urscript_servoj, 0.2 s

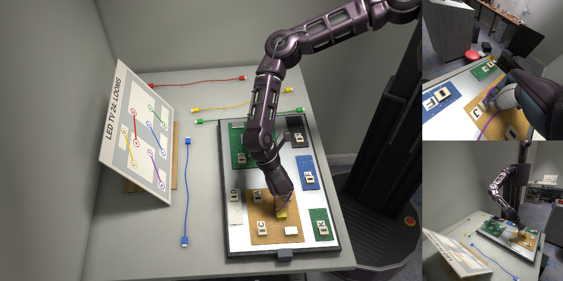R joints 51 53 -78 71 113 -52 -49, 459 -242 100, -30 10 -95, 58 81 -10, 0, tips 13 33 105, 14 43 105, 5 38 53, -9 36 47, -18 35 43. Torso joints 827. Base. Camera 1019 -71 1040, -50 -38 -78, -55 83 -6
servoj([0.8987, 0.9313, -1.3594, 1.2425, 1.9699, -0.9137, -0.8630])
rq_move(255)
set_thumb([0.013, 0.033, 0.105])
set_index([0.014, 0.043, 0.105])
set_middle([0.005, 0.038, 0.053])
set_ring([-0.009, 0.036, 0.047])
set_little([-0.018, 0.035, 0.043])
set_torso([0.827])
set_base([0.000, 0.000, 0.0000])

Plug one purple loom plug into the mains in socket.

servoj([0.8881, 0.9222, -1.3580, 1.2223, 1.9734, -0.9125, -0.8788])
set_thumb([0.015, 0.049, 0.099])
set_index([0.017, 0.028, 0.099])
set_ring([-0.009, 0.037, 0.047])
set_base([0.000, 0.000, 0.0002])
